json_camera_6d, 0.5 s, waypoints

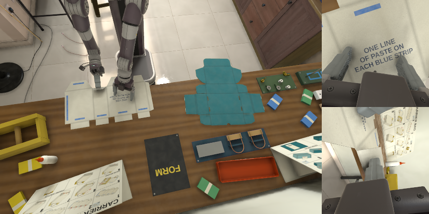R -376 -127 943, 17 98 -14, 11 -16 -98, 0. L -224 -69 946, -20 66 72, -95 -31 3, 94. Base. Camera 907, 8 -32 -94
{"right": {"position": [-0.376, -0.127, 0.943], "rotation": [0.979, -0.153, 0.135, 0.110, -0.159, -0.981], "gripper": 0.000}, "left": {"position": [-0.224, -0.069, 0.946], "rotation": [-0.246, 0.678, -0.693, -0.949, -0.315, 0.029], "gripper": 0.094}, "base": [0.000, 0.000, 0.000]}

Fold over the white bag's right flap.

{"right": {"position": [-0.374, -0.115, 0.946], "rotation": [0.979, -0.152, 0.135, 0.110, -0.159, -0.981], "gripper": 0.000}, "left": {"position": [-0.224, -0.067, 0.951], "rotation": [-0.246, 0.677, -0.693, -0.948, -0.316, 0.028], "gripper": 0.094}, "base": [0.000, 0.000, 0.000]}
